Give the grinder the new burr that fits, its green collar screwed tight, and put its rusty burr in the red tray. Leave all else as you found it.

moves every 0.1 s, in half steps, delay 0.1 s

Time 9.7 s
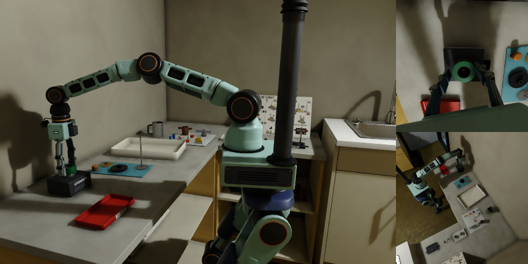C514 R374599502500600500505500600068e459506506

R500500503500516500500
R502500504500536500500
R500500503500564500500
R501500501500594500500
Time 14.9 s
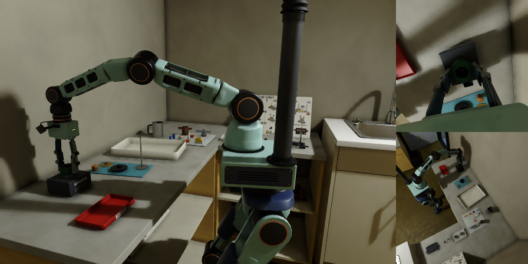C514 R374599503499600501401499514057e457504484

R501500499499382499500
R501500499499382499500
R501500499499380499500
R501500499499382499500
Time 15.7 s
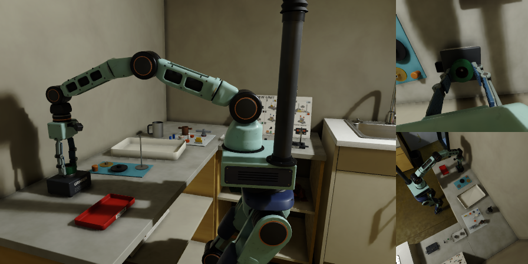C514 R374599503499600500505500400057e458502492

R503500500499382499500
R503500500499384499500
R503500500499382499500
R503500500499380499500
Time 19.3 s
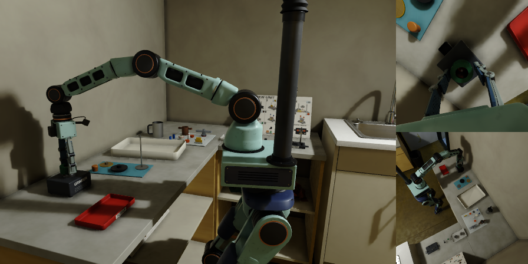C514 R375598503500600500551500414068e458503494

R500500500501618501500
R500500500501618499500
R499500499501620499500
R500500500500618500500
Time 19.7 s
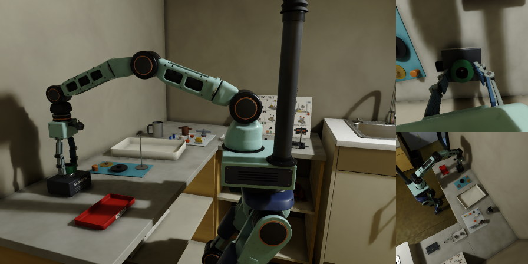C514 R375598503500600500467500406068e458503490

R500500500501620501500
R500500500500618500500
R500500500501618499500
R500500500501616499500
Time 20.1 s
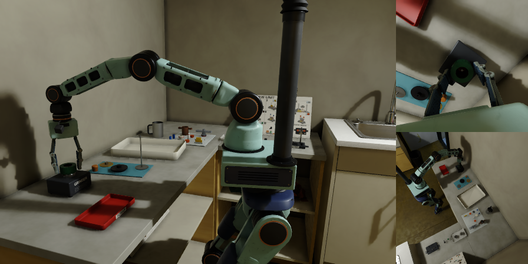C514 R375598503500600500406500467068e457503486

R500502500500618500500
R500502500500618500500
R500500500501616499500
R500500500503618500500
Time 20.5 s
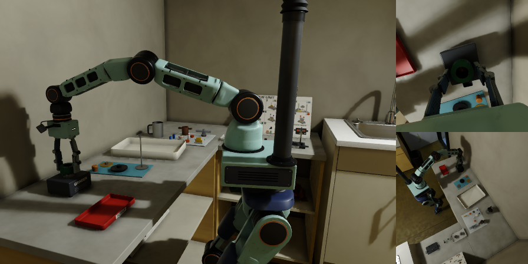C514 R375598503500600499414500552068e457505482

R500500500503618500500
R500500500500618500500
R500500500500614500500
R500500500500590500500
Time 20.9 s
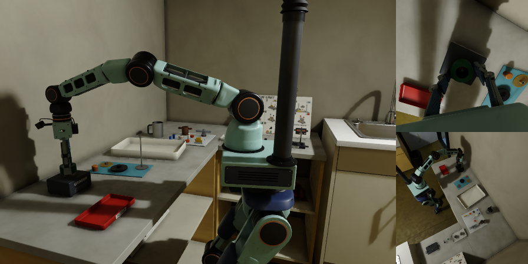C514 R374598503500600500485500599068e456506478

R499500499500560500500
R500500500500532500500e498506487
R500500500500512500500
hold
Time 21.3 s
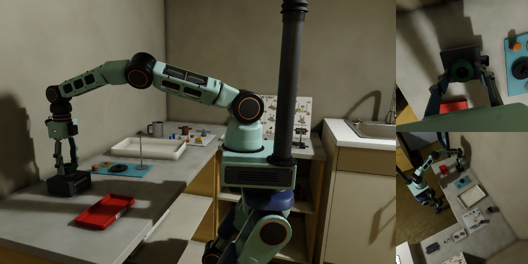C514 R374598503500600500524501597068e456507476

hold
R501500501501500499474
hold
hold
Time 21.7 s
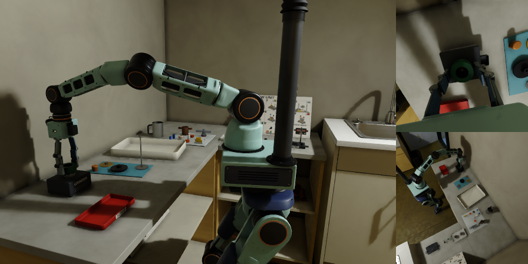C514 R375598503500600500524500597063e456507476

hold
R500500500500498500500
R500500500500484500500
R500500500500466500500
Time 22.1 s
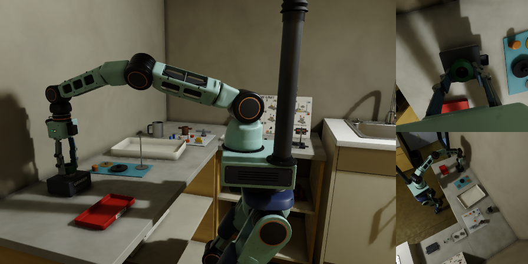C514 R375598503500600500524500597057e456507476

R500500500499434501500
R500500500499406501500
R500500500499390501500
R500500500497384500500
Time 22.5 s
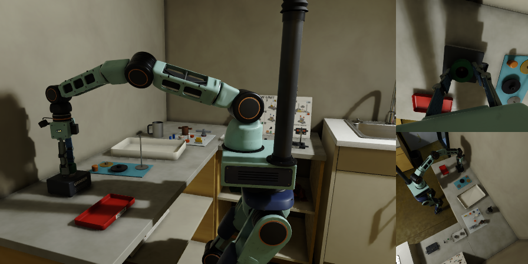C514 R375598503500600500468500595057e456505479

R500500500499382499500
R501500499499382499500
R501500499497380500500
R501500499497380500500
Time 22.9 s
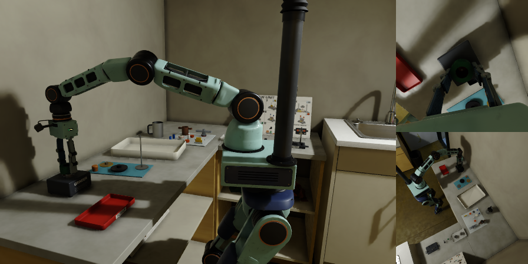C514 R374598503500600501407499536057e457503482

R501500499499380499500
R501500499499380499500
R501500499499384499500
R501500499499382499500
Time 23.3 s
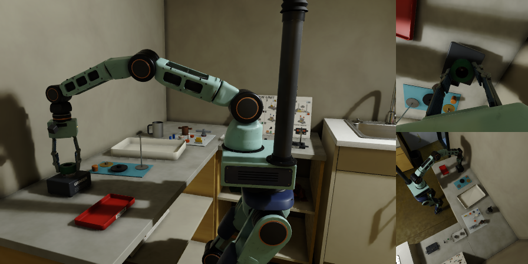C514 R374598503499600501413500451057e458502487

R501500499499380499500
R501500499499380499500
R503500500499382499500
R503500500499382499500
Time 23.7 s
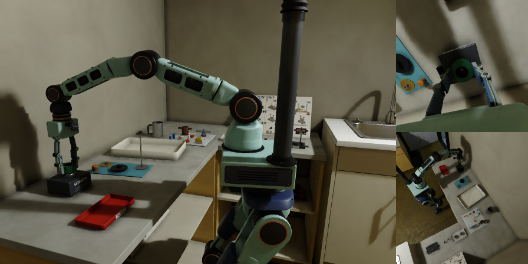C514 R374598503499600500483500401057e458502491

R503500500499380499500
R503500500499382499500
R503500500499380499500
R503500500499382499500
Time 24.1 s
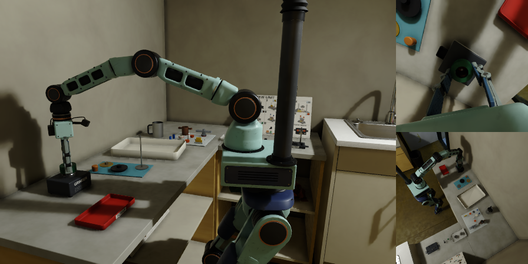C514 R374598503499600500566501425057e459502495

R503500500499384499500
R501500501499380499500
R501500501499382499500
R501500501499382499500
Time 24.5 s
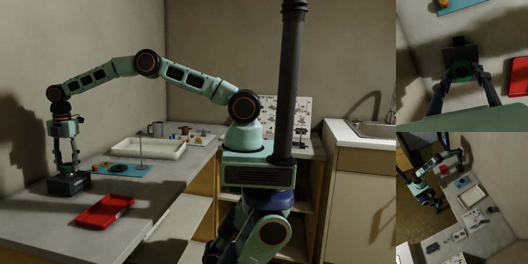C514 R374598503499600500600501503057e459502500

R501500501499382499500
R500500500499382499500
R500498500500384500500
R500496500500388500500
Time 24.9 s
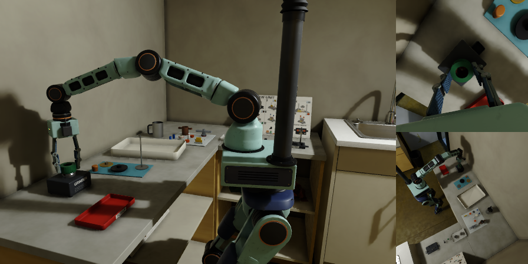C514 R375597503500600500561500579057e460504504

R500494500500410500500
R499494501500438500500
R500496500500468500500
R500498500
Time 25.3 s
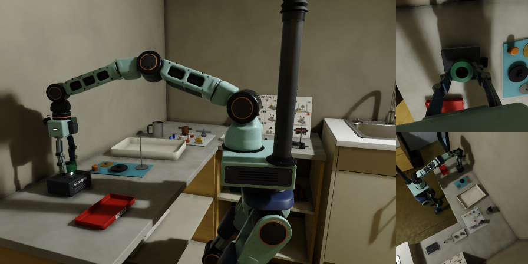C514 R375596503500600500507500600057e460504505

R500500500500498500500
hold
hold
R499494499
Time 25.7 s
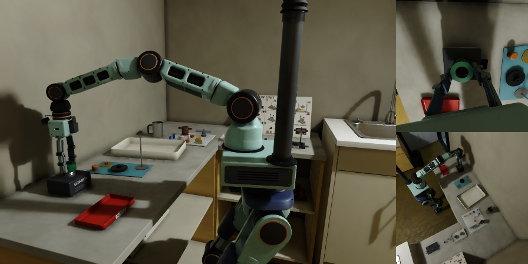C514 R375596503500600500505500600057e460504505

R500488500
R503476500
R507466501
R528466502
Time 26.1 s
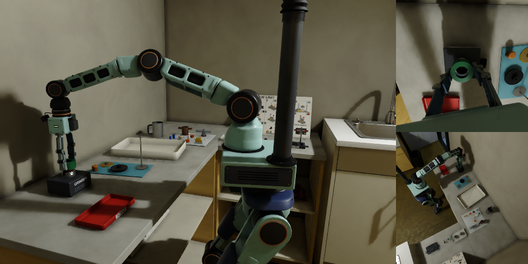C514 R375592503500600500505500600057e461501505

R555474505500498500500
R581482507e559420536
R599492508499498499500
R598514509497496497500e559444539
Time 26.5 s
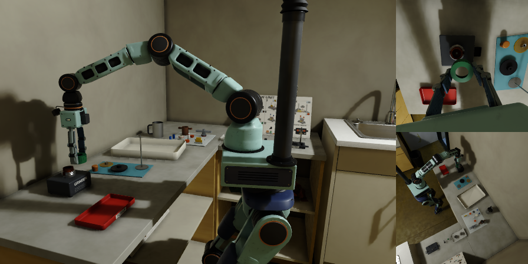C514 R391588505499600501504500600057e473485512

R584536507500496497500e542468537
R562566504500496497500
R545588501
R531594502499498499500
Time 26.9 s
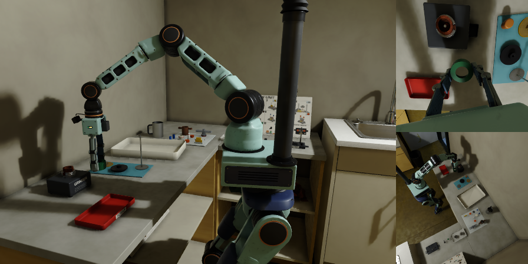C514 R405601506500600500501500600057e478482518

R523584502
R514564502
R507548501
R501530499
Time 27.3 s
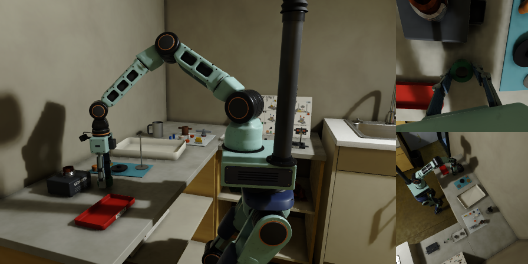C514 R409615506500600500500500600057e474488519

R500518500500498500527
R500508500
hold
hold
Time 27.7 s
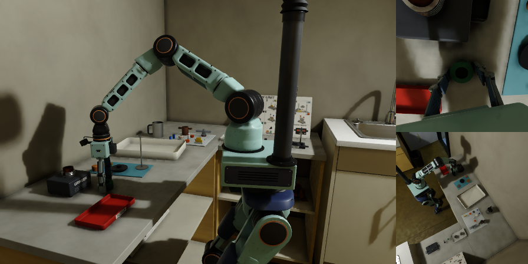C514 R409618506500600500500500600081e473490520

hold
hold
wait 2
R499486501
R499470501501500501478
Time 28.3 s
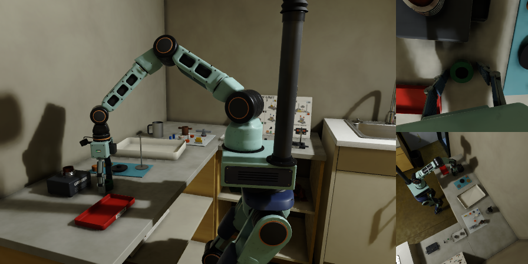C514 R409617506500600500500500600084e474489520

R497450500500500506500
R490434499500500514500
R479414499501500528500e558436505
R465402497501500542500e572426499
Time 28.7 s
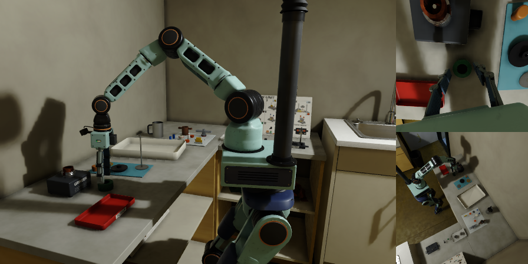C514 R406603506488599501500499600062e482479519

R449416496499500548500
R429436494499500551500
R409464495500500550500
R399484491499500548500
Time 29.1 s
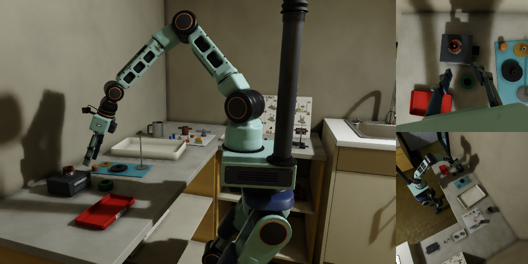C514 R392588505453588501500499600062e490468513

R411496490497500538500
R435496494498500528500
R460496498501500520500
R480496501
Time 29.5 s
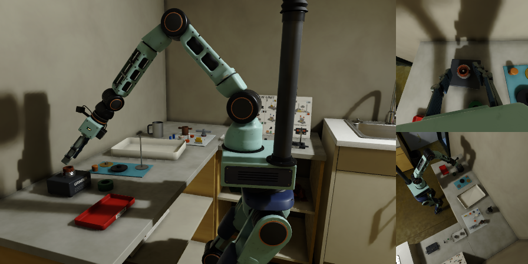C514 R377587503434575499499501600062e482469497

hold
R497500503
hold
hold
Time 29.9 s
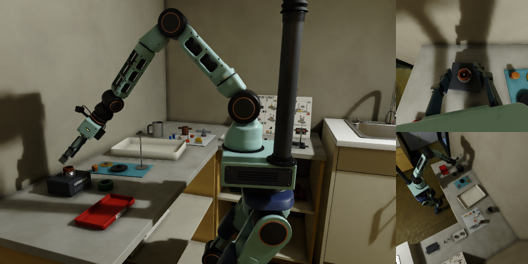C514 R376587503434575500499500600062e481470495

hold
R499508499499500501490
R496518499
R496532499
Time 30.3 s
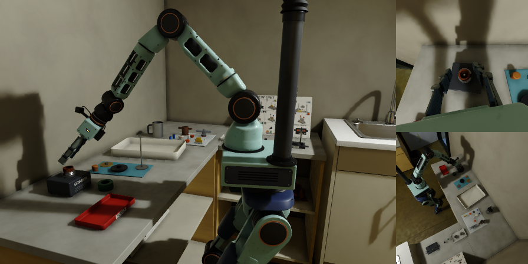C514 R376589503433574499499501600055e480471494

R496540499
R499534499
R499522499
R500510500
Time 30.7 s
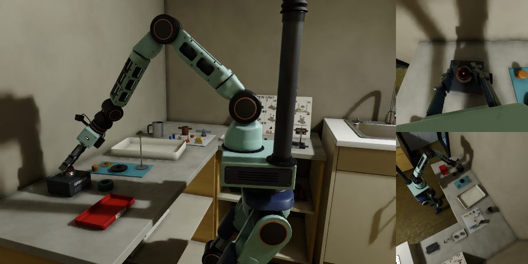C514 R375596503433574499499501600052e475475490

hold
hold
R500498500500500500470
hold
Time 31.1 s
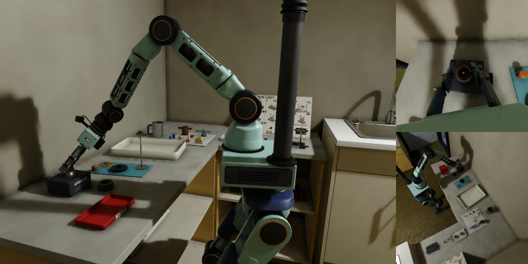C514 R375596503433574499499500600052e475475490

R500500500
hold
hold
hold
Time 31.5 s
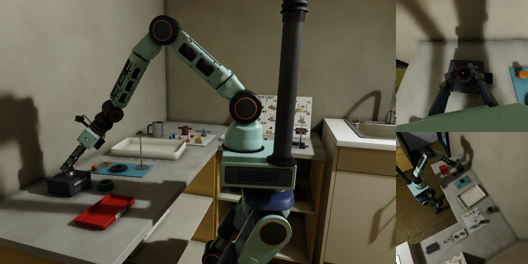C514 R375596503433574499499500600036e475475490

hold
R500494500
R500486500
R500472500
R500462500
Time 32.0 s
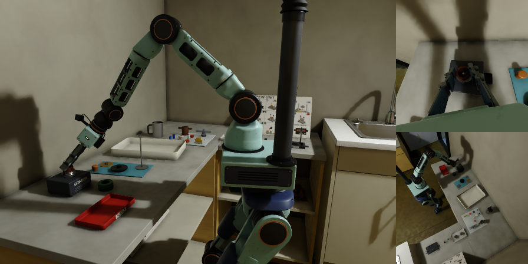C514 R375593503433574499499500600036e477473491

R500466500
R500478500
R500490500
hold
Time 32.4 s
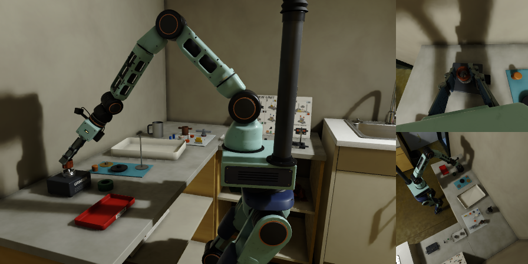C514 R375588503433574499499500600036e480471494

hold
hold
R515494487500502500500
R533486471500504500500
R558478450503506500500
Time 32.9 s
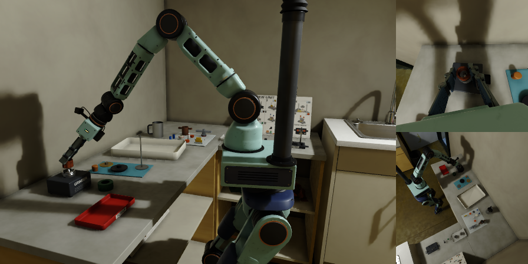C514 R377588501433574499500501600036e482468489

R574478435501508499500
R581490431500508500500
R583510429500508500500
R580532432501510499500
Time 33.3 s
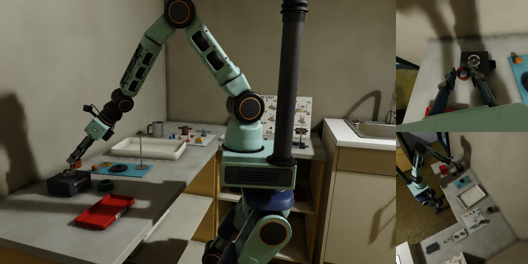C514 R393585487433574503505501600036e491462467

R578546434501510499500
R576552437501510499500
R574554438500508500500
R573554437500508500500
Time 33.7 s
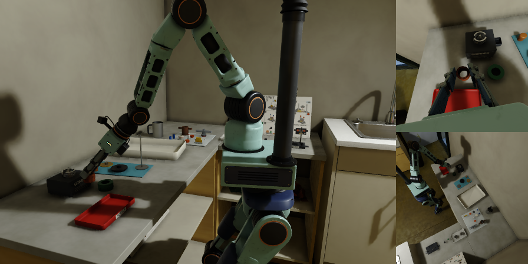C514 R410594473434574508512500599036e496467444

R572552441501508499500
R558542453501506499500e527532433
R541530467500504500500
R519514485499502499500
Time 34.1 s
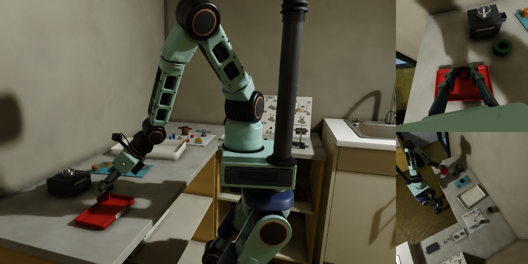C514 R423604461434574512517499598036e502475429

R505504494
hold
hold
R501506499
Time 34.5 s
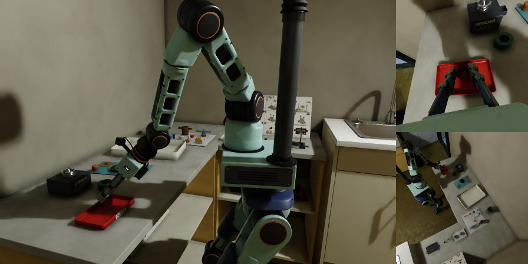C514 R425606460434575512518500598036e502475428

R501514499
R500524500
R499532501
R500528500
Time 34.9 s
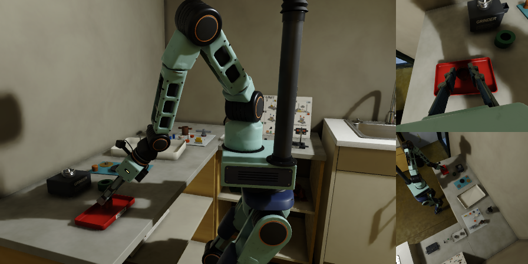C514 R425609460434575512518500598036e499479426

R501518499500500500522
R503510500
R500508500
hold
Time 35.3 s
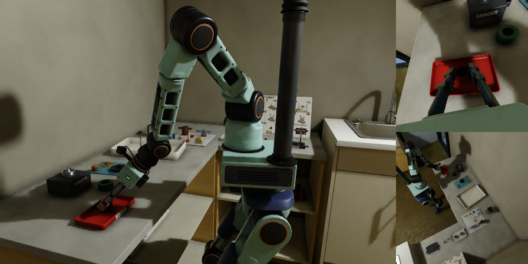C514 R425613460434574512518500598050e498482424

hold
hold
hold
hold
R500490500
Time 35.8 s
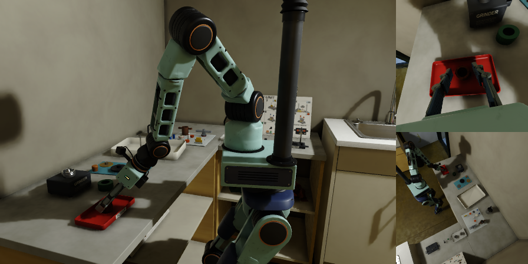C514 R425613460434574512518500598059e498482425

R500478500500502500504
R496454507500504500500
R492432514500506500500
R487414526500510500500
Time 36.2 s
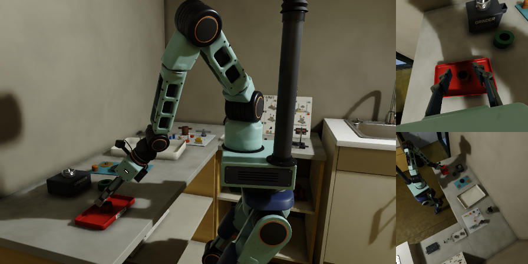C514 R424604461435574514521500598063e503474429

R481402535501514501500
R479400537501516501500
R477402539500516503500
R480408547500516503500
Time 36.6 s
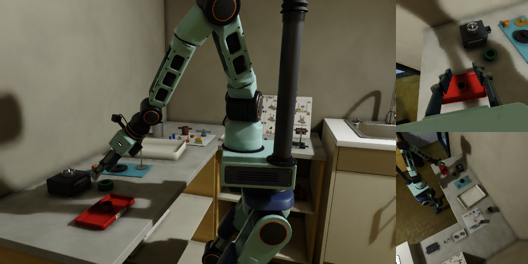C514 R420585468436574520529500596063e513464435

R491422557501516501500
R505452573501516501500
R519476591501518501500
R528492605501518501500
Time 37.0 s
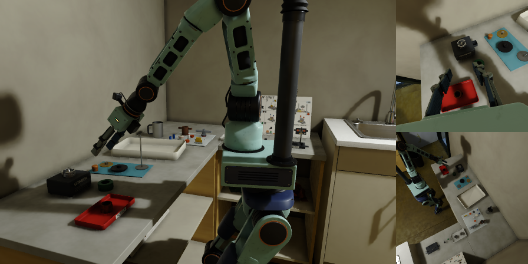C514 R421570485439574528542500591063e522457443

R532498604501516501500
R535502609501516501500
R535502606501516501500
R535500606501516501500
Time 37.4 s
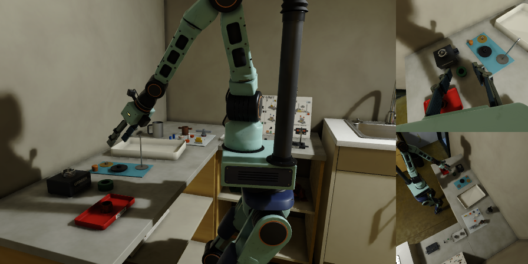C514 R428570508442573535552501585063e518453453

R533500608501518501500
R533500605500518500500
R533500605501516499500
R533500605503516500500
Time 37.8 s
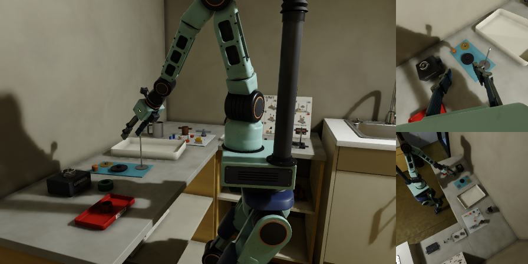C514 R435570532446573542562501578063e515451464

R533500608501516501500
R533500608500516500500
R535500609500518500500
R535500609501518501500
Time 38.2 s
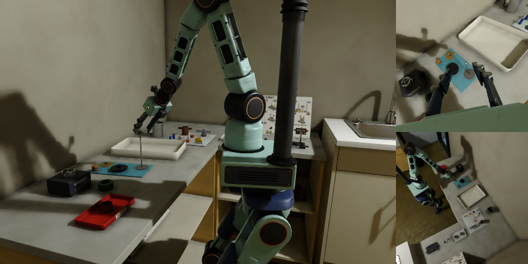C514 R443570555451573549571501570063e510451477

R536502605501516501500
R546504600503516500500
R557508592501518499500
R573512577500518500500
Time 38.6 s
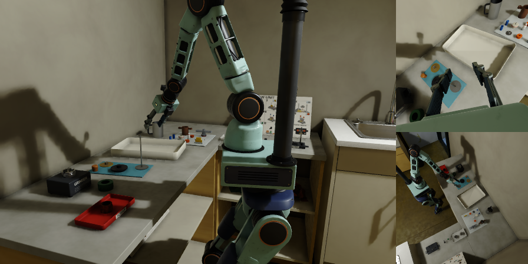C514 R453571576458572555579500561063e507452488

R586516566501516501500e501504542
R594520561501516501500
R593520559501516501500
R594520561501516499500
